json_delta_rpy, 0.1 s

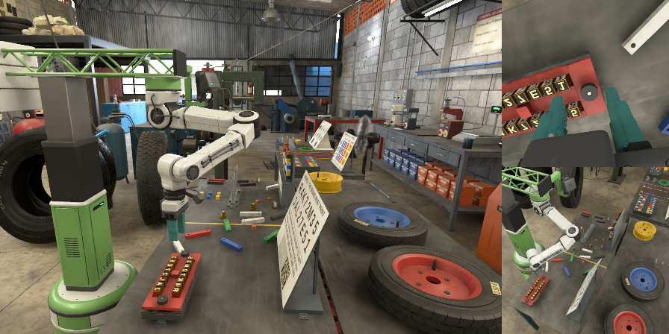R 467 -357 133, 1 -1 -100, 13 99 -1, 45. Base. Camera 749 -1230 588, -5 97 -25, 100 5 1

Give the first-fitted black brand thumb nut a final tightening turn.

{"arm": {"position": {"x": -6.5, "y": -0.1, "z": 11.3}}}
